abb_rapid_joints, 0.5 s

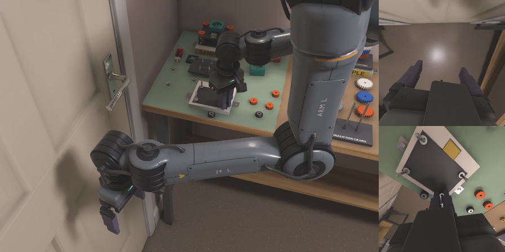R joints -14 6 -30 98 14 -83 45, 299 -100 30, 0 0 -100, -48 -88 0, 11. L joints -10 -6 31 101 -27 -90 -4, 330 380 71, 0 0 -100, 0 -100 0, 94. Torso joints 786. Base. Camera -23 729 852, 33 -61 -72, -88 -47 0
T_ROB_R: MoveAbsJ [-13.6,5.9,-30.1,97.8,14.0,-82.8,45.5], vmax, fine, tool0;
T_ROB_R: g_MoveTo 11.0;
T_ROB_L: MoveAbsJ [-9.6,-5.8,30.6,101.3,-26.8,-90.1,-4.3], vmax, fine, tool0;
T_ROB_L: g_MoveTo 94.0;
Set_torso [785.9];
Set_base [0.0,0.0,0.0];

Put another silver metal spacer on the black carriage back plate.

T_ROB_R: MoveAbsJ [-13.6,5.9,-30.1,97.8,14.0,-82.7,45.4], vmax, fine, tool0;
T_ROB_R: g_MoveTo 40.3;
